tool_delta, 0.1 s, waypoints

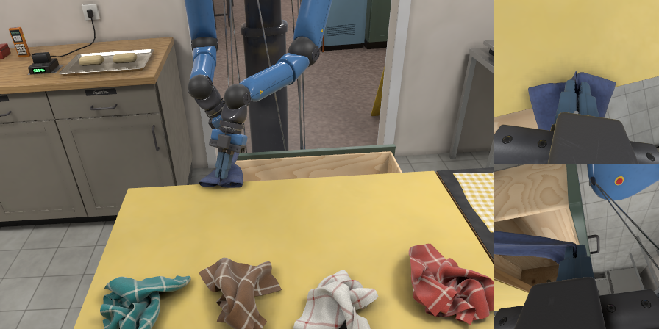R -78 722 1270, 47 88 -3, 2 2 100, 3. L -125 708 1062, -27 87 -42, -92 -11 38, 7. Base. Camera 1547, -4 54 84, 100 7 0

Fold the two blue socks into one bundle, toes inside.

R499510501497501500497 L498502497500500500499 B500500500
